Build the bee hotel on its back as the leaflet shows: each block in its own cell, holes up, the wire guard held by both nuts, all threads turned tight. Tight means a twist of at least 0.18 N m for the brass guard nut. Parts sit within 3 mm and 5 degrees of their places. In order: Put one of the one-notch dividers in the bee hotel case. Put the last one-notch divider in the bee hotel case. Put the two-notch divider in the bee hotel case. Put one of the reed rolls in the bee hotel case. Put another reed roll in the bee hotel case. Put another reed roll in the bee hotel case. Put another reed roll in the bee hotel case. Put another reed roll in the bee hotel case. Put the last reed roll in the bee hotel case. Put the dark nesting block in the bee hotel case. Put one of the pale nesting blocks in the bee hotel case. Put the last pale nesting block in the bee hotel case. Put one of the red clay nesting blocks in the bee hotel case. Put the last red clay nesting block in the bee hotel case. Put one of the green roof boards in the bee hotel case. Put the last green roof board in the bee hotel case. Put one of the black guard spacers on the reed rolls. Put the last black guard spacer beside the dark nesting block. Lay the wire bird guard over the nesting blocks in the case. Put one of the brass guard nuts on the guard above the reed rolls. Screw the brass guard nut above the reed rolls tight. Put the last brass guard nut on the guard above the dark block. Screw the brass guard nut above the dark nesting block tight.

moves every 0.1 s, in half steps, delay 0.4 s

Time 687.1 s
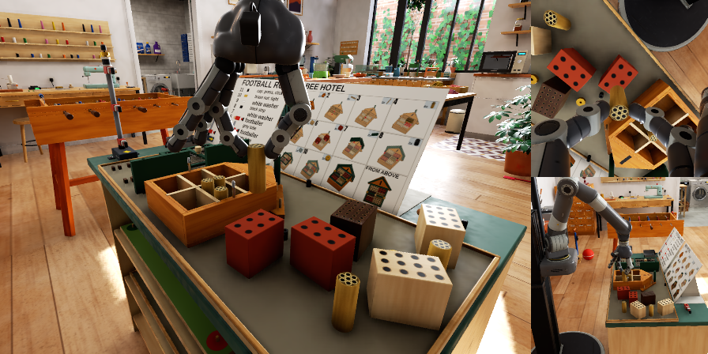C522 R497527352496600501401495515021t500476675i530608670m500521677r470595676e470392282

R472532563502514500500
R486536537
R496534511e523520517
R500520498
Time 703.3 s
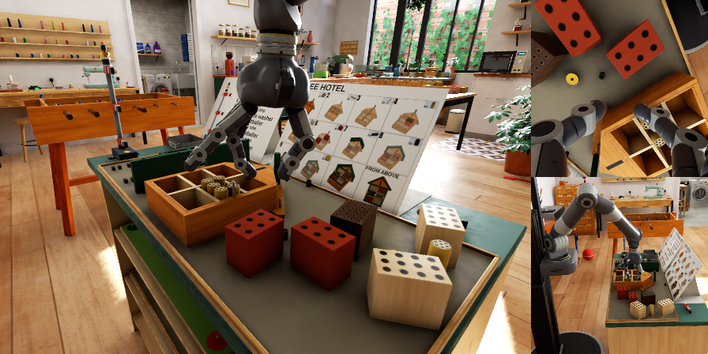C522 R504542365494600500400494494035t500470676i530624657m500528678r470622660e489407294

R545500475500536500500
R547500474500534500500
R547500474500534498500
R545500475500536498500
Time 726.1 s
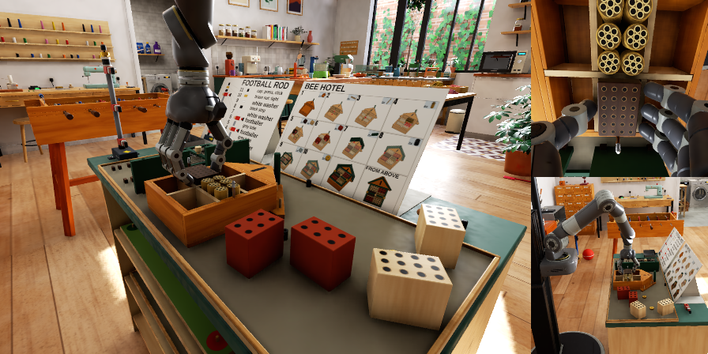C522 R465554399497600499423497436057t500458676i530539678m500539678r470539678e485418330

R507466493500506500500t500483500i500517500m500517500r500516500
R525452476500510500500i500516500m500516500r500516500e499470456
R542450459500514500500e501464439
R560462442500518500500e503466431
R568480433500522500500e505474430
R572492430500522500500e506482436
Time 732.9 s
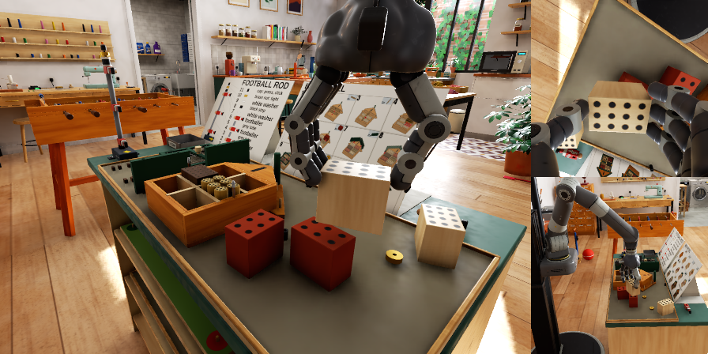C522 R529529331499600501408499539076t500449676i530544678m500549678r470548678e477397276

R419498551500516500500e473486535
R419498551500516502500r500496500
R419498551500518502500t500505500i500501500m500496500
R417500552500518502500
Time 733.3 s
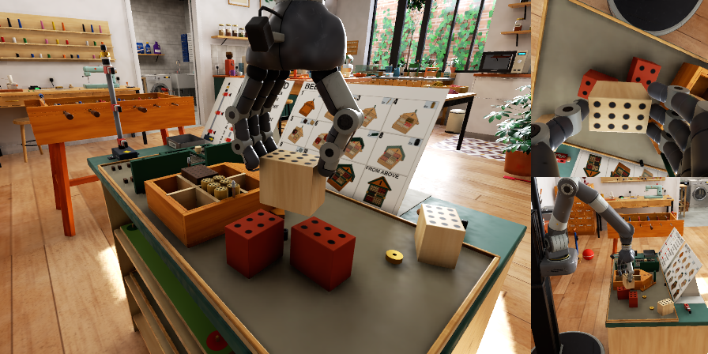C522 R508529344499600501415499553076t500449676i530544678m500549678r470548678e471392283

R419500551500516502500
R419504551500514502500
R423510551502514500500
R430526543502512500500m500495499
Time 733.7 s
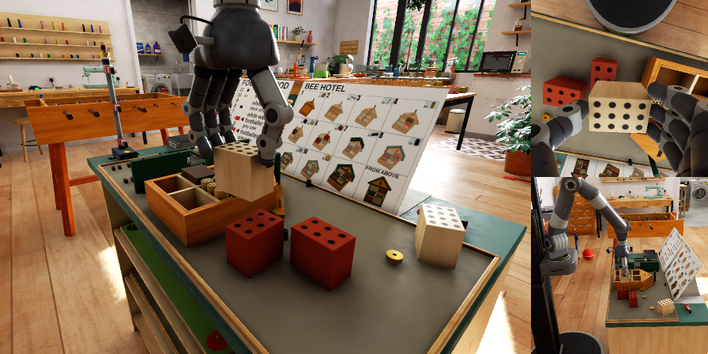C522 R492529354499600500422499563076t500449676i530543678m500549678r470548678e464389291

R441538536500510502500t500506499
R467538521500506502500
R491532507
R500518498
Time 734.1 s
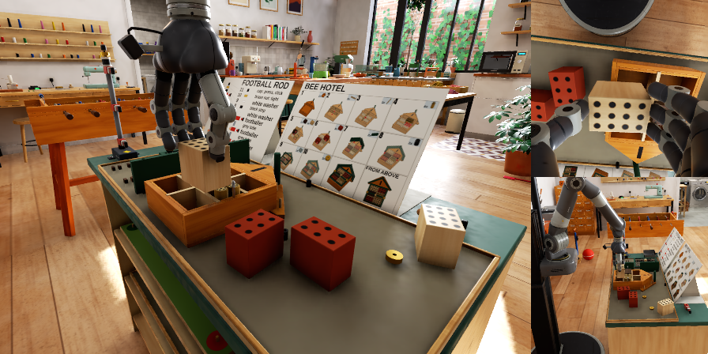C522 R472531367499600501432499573076t500449676i530544678m500549678r470548678e460388301

R500504498
R500498500502500500500
hold
Rt500505500m500496500
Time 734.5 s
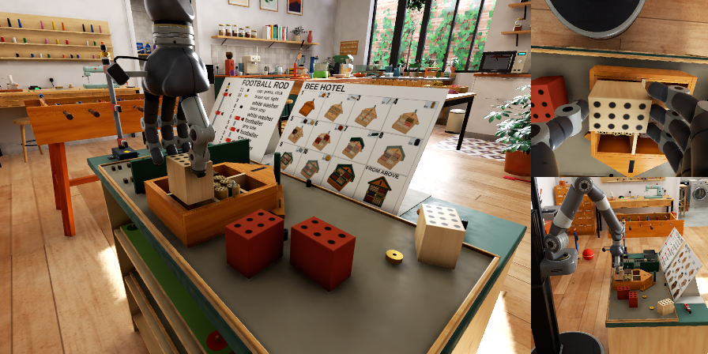C522 R466539371498600500435499576076t500449676i530544678m500549678r470548679e463392310

hold
R500500500502500500500
R500504500
R500510498502500498500
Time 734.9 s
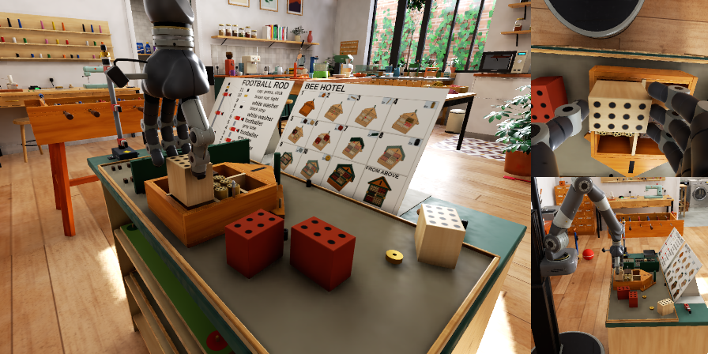C522 R466539371498600501434498576076t500449676i530544678m500549678r470548679e464392310

R500514500m500495500
R498510500
hold
hold
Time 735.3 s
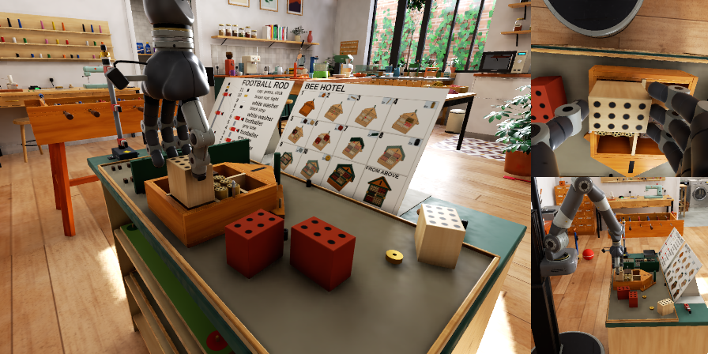C522 R466540371498600502434497575076t500449676i530544678m500549678r470548679e464392310

hold
R500506500
R502514500
R500524500
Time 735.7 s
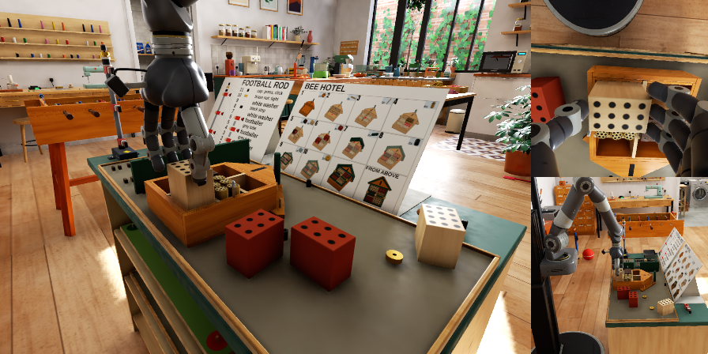C522 R465542371499600502434498575076t500449676i530544678m500549678r470548679e464393311

R498530500500500502500
R500532498
R500532498
R500526500
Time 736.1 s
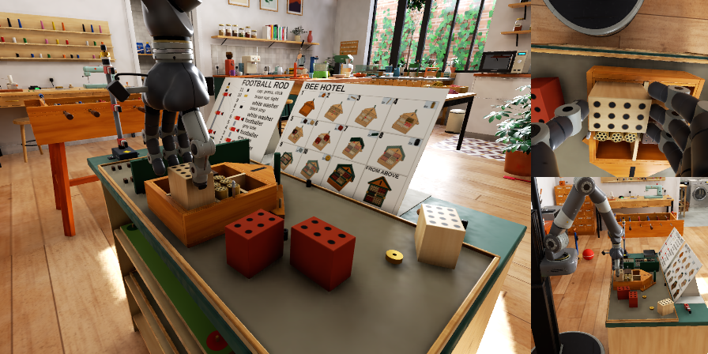C522 R466545371499600502434498575076t500449676i530544678m500548678r470548679e465394313

R500518500t500504500m500497500r500497500
R500508500t500501500m500499500r500499500
Rt500499500i500501500m500501500r500501500
Rt500498500i500503500m500502500r500502500
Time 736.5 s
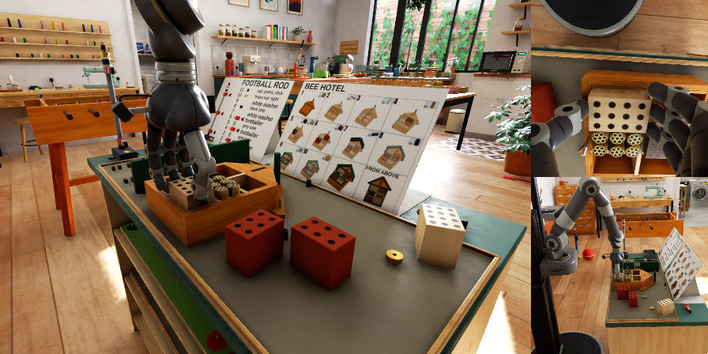C522 R465552370498600502434497575076t500449676i530544678m500548678r470548679e468398318

Rt500497500i500504500m500504500r500504500
Rt500496500i500505500m500504500r500505500
Ri500504500r500503500
Rt500498500i500506500
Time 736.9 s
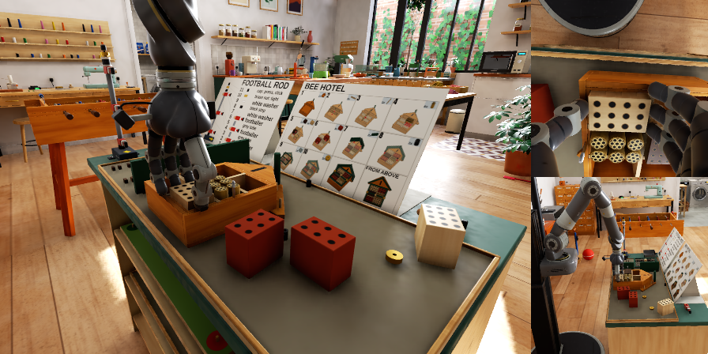C522 R465554371498600502434497575078t500448676i530544678m500550678r470549679e469399320

hold
hold
hold
R500484500t500496500i500504500m500504500r500504500
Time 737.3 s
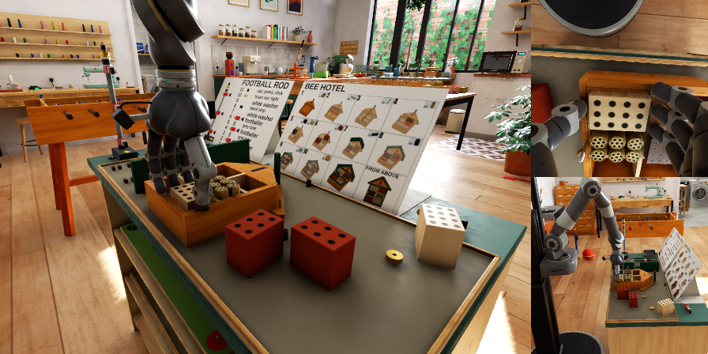C522 R465554371498600502434497575085t500445676i530549678m500553678r470553679e469399320

R504468499500502500500
R527458494498508500500t500497500
R557458489498516500500
R581470487500522500500e519496452
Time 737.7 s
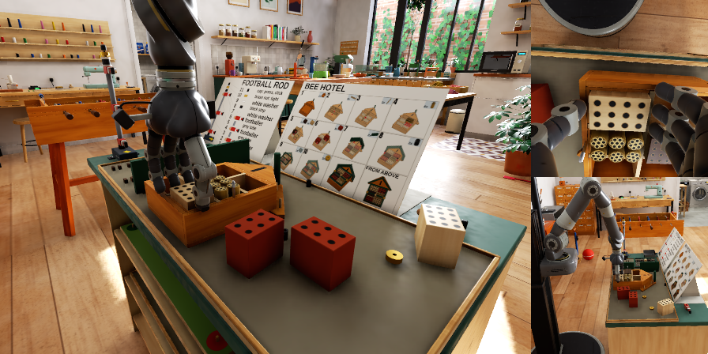C522 R465553371498600502434497575086t500444676i530553678m500553678r470553679e469399320

R593486483500524502500e531508463
R599494484500526500500e532512473
R599498484500528500500e531516481
R597500485500530500500e530518485
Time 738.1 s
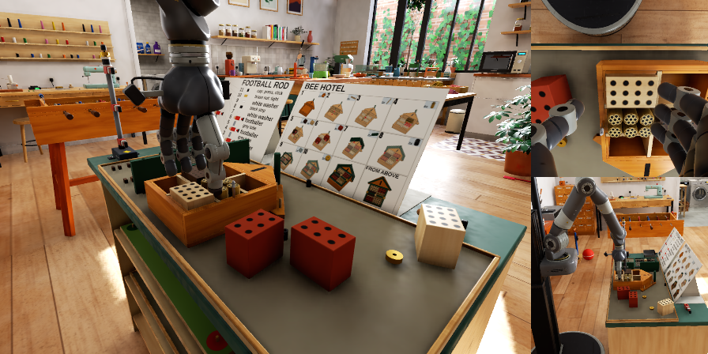C522 R474544369499600502441498581092t500441676i530556678m500557678r470557679e468395312

R598500482500530498500
R598500482500532498500
R596500483500532500500
R597500485500532500500
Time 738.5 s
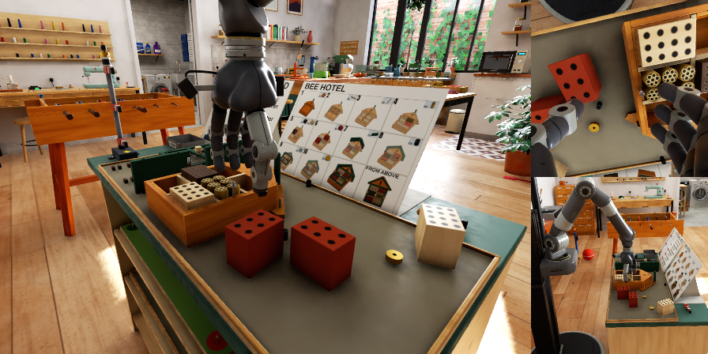C522 R496543366498600503459497591092t500441676i530556678m500557678r470557679e475397305

R599500484500532498500
R599500484500532498500
R597500485500530498500
R598500482500530498500
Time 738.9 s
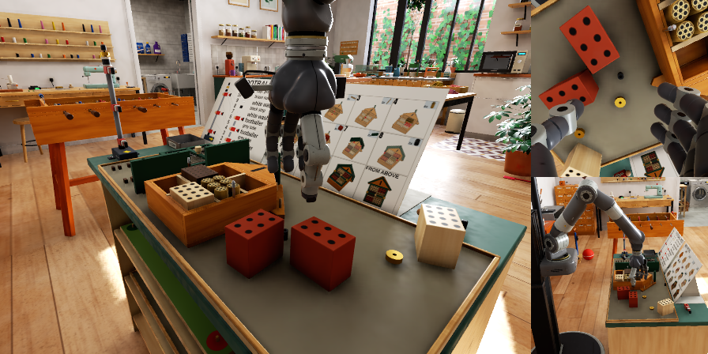C522 R518543362499600502483497599092t500441676i530556678m500557678r470557679e482402302

R598500482500530498500
R597502485500528500500
R597502485500526500500
R593506485500524498500
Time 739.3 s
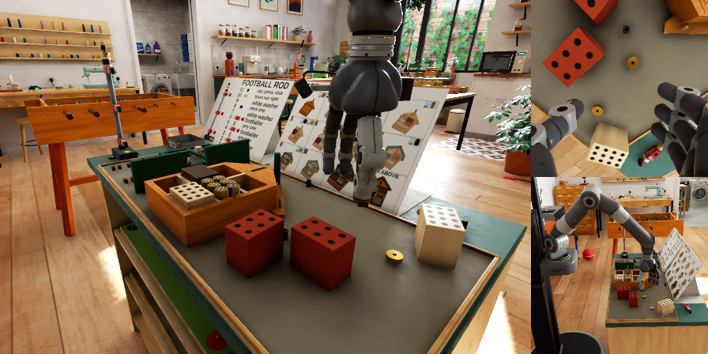C522 R537543359500600502505498600092t500441676i530556678m500557678r470557679e489409302

R583512487500520498500e535550501
R559516491500514498500
R537518492500508498500
R516512498500504498500
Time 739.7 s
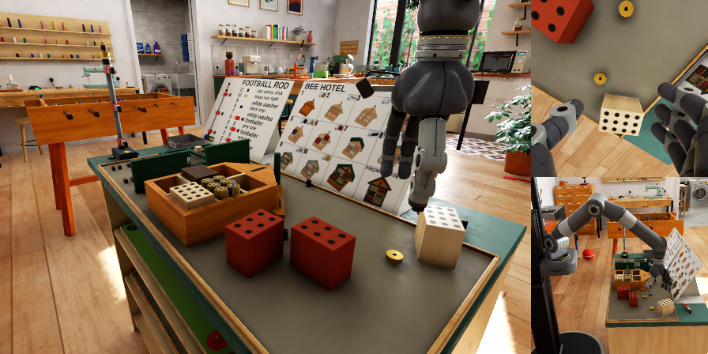C522 R562544355500600502529498596092t500441676i530556678m500557678r470557679e497418302

hold
hold
hold
hold
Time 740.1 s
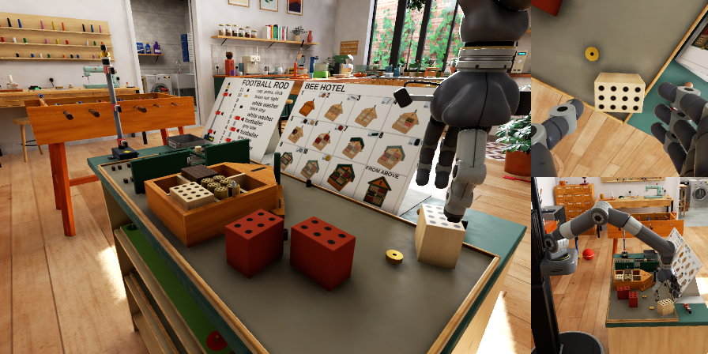C522 R574547353500600502538499592092t500441676i530556678m500557678r470557679e503428303

R498508500t500502500i500498500m500498500r500498500
R498520500t500504500m500499500r500499500
R498532502t500502500m500498500r500498500
R500538502502498500500t500504500i500498500
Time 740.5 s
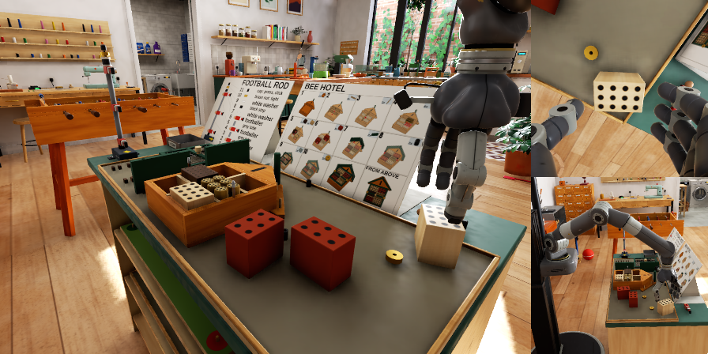C522 R574547353500600502538498592092t500441676i530556678m500557678r470557679e504428304

R500534500t500499500i500499500
R500524500t500499500
R498512500500500498500t500499500
R498504500
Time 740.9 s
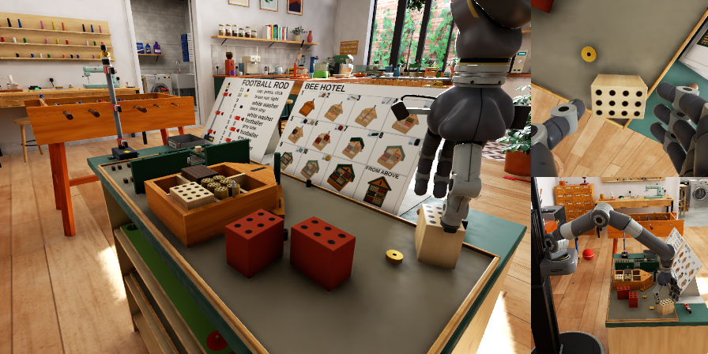C522 R574553353500600502538498592089t500444676i530555678m500556678r470555679e505430304

hold
Rt500504500i500496500m500496500r500497500
Ri500495500r500496500
Rt500505500i500495500m500496500
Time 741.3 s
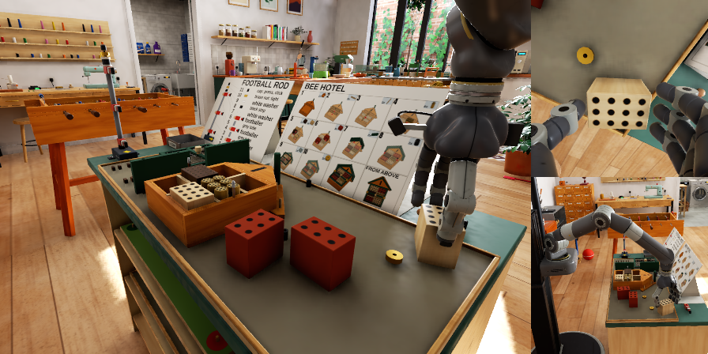C522 R573557353501600502538498593088t500444676i530554678m500555678r470555679e506433304

Rt500505500i500495500m500495500r500496500
Rt500500499m500495500r500495500
Rt500502499i500499500m500500499r500499499
Rt500508499i500497500m500498499r500498499
Rt500515498i500494499m500495499r500495499
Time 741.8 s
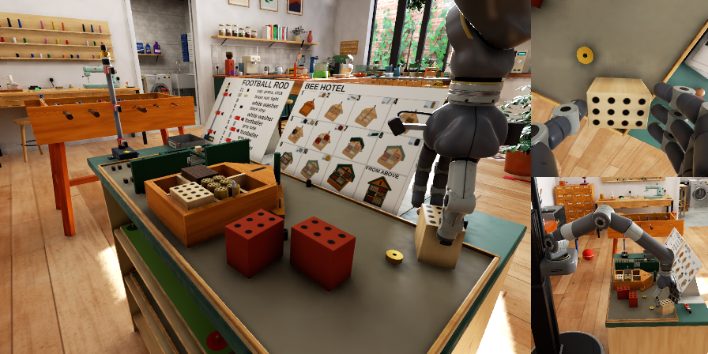C522 R574557353501600502538498593082t500447676i530550678m500552678r470552679e506433304

R500498500t500515499i500493500m500493500r500494500
R500486500t500514499i500490500m500491500r500492500
R500474500t500511500i500491500m500492500
R500470500t500509499i500493499m500494499r500494499
R500472500t500508499i500495499r500496499
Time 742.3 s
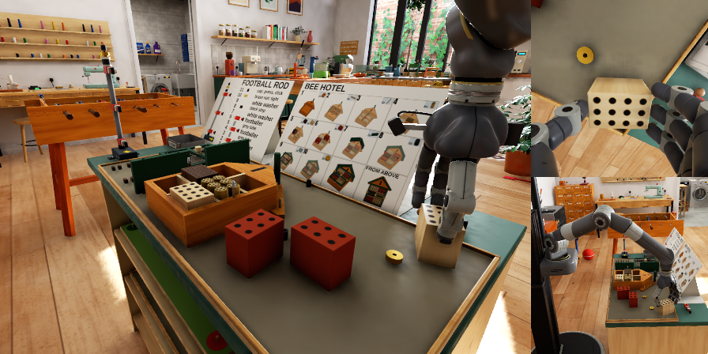C522 R574557353501600502538498593077t500449675i530548678m500549678r470549678e506433304

R500482500t500508499m500496499
Rt500507500m500497500r500497500
Ri500496500
hold
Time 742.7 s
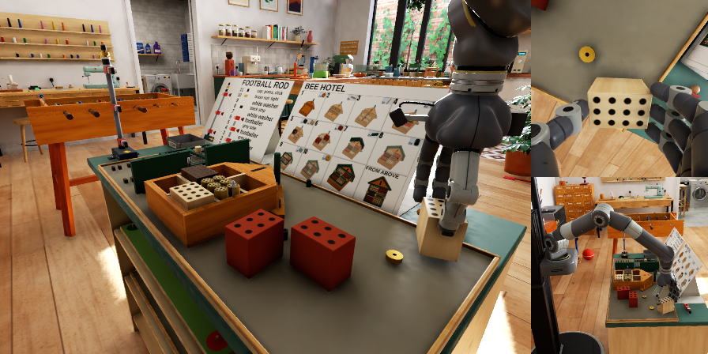C522 R574553353501600502538498593075t500450676i530547678m500548678r470548678e505430304

R498496500t500508499m500496500
R498482500500496500500i500495499
R493464505500492500500
R474448514500488500500
R451442526500482502500
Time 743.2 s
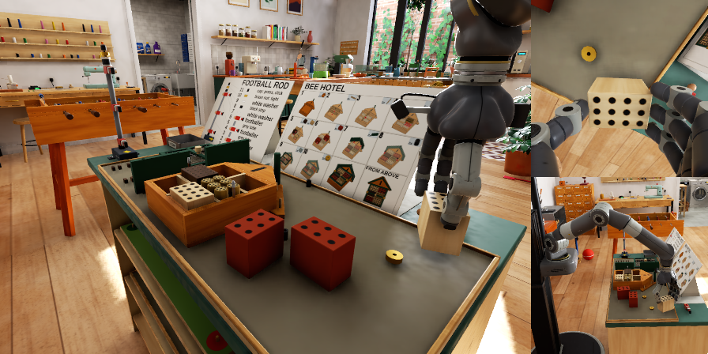C522 R574551353501600502538498593076t500449676i530547678m500549678r470548678e504429304

R433452539500478500500
R418470547498476500500
R413486552498474502500
R411494553500472502500
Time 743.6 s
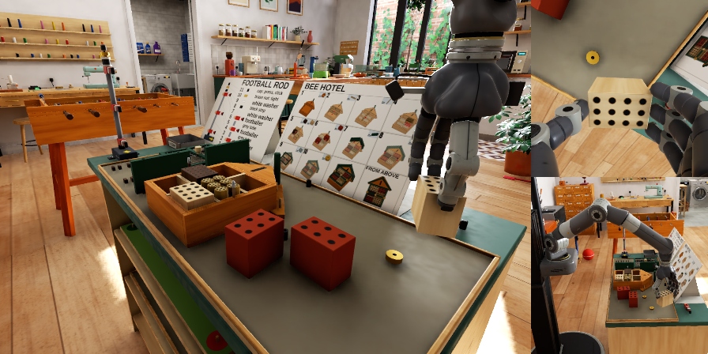C522 R571544355501600502532497595076t500449676i530547678m500549678r470548678e501424303

R413498550500472502500e478478512
R413498550500472502500e480482513
R411498553500470502500e478484518
R411498553500470500500e477486522
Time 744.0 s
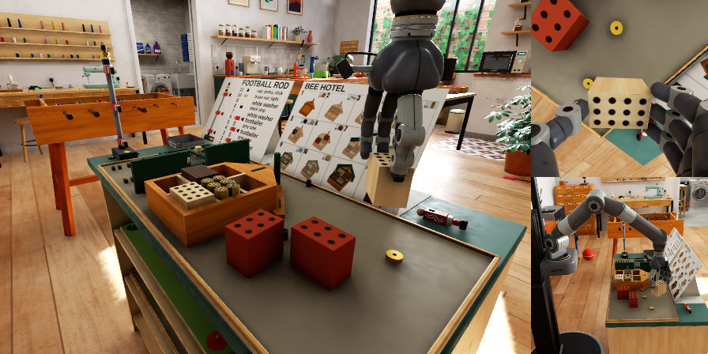C522 R551537366500600502511498599076t500449676i530547678m500549678r470548678e494414305

R411500551500470500500
R411498551498470502500
R413498552498470502500
R411498553500470502500
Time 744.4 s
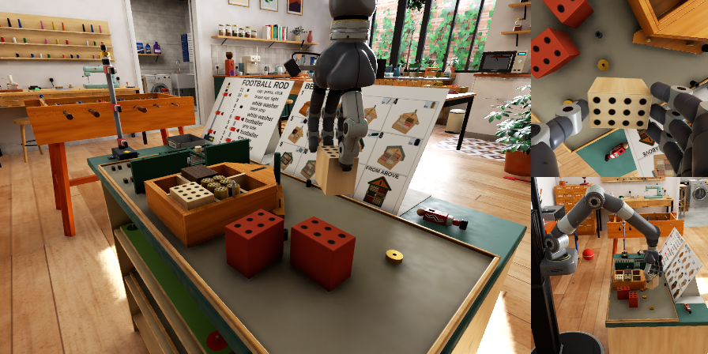C522 R534536376499600502491498600076t500449676i530547678m500549678r470548678e488410309

R411500551500472502500
R411498553500474500500
R413500550500474500500
R413500550500474500500
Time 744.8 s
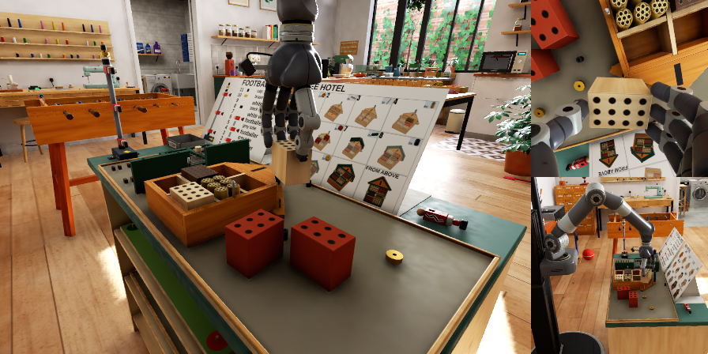C522 R512536389499600501465498594076t500449676i530547678m500549678r470548678e483407315

R415500550500478502500e485508533
R422504547502482502500e489510532
R446512531502486500500e492510528
R470514515500492500500
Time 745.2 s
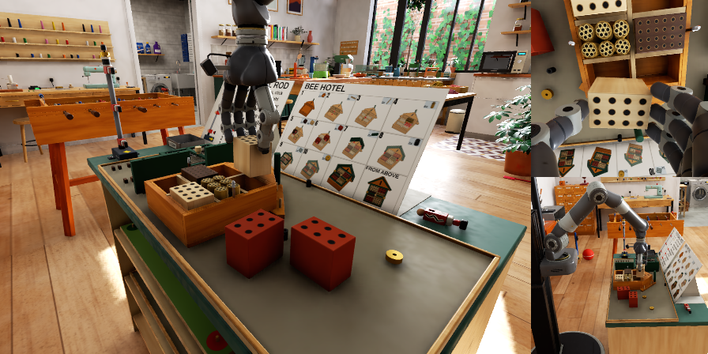C522 R492537400498600501447499585076t500449676i530547678m500549678r470548678e478407322

R489510506
hold
hold
hold
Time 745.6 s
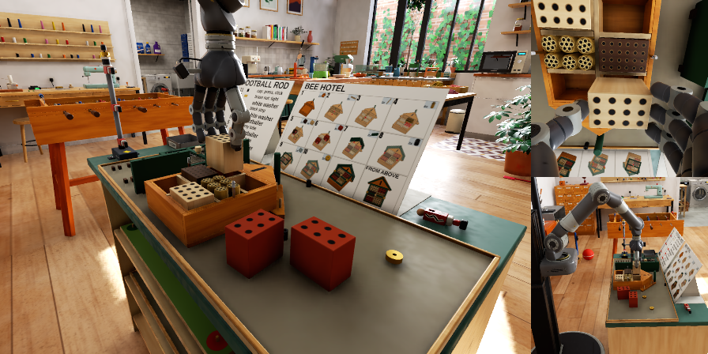C522 R477539409498600501436498577076t500450676i530547678m500549678r470548678e475408330

R502500498502500500500
R502504498
R502510498502500500500
R500514500
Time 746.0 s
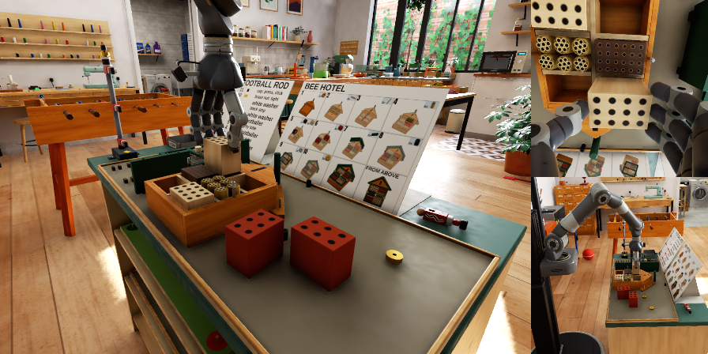C522 R476540409498600501436498577076t500450676i530547678m500549678r470548678e475409331

R500510500
hold
hold
hold
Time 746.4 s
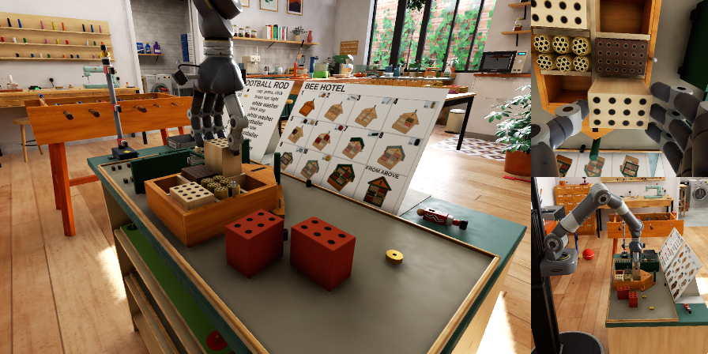C522 R477541409498600502436497577076t500450676i530547678m500549678r470548678e475410331

R500506500
R500514500
R500524500
R500530500
R500534500
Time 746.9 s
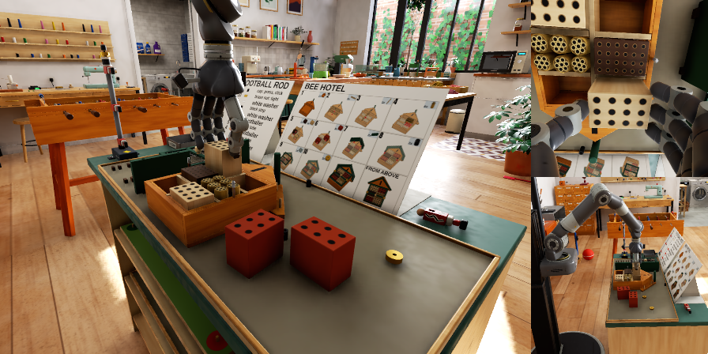C522 R477542409498600502436497577076t500450676i530547678m500549678r470548678e475410331

R500532500
R500524500
R500518498t500505500i500497500m500497500r500497500
Rt500502500i500499500m500499500r500499500
